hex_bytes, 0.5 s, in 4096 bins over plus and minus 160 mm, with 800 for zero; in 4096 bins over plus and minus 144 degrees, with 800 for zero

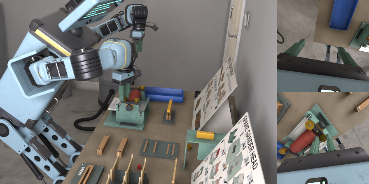R -34 622 1455, 0 100 1, -61 1 -80, 23. L 21 541 1866, 0 100 0, -18 0 -98, 110. Base. Camera 752, 2 38 92, 100 -4 0

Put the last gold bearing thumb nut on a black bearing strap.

7FB8008027FF8007FDA75800800800800800800000800800800
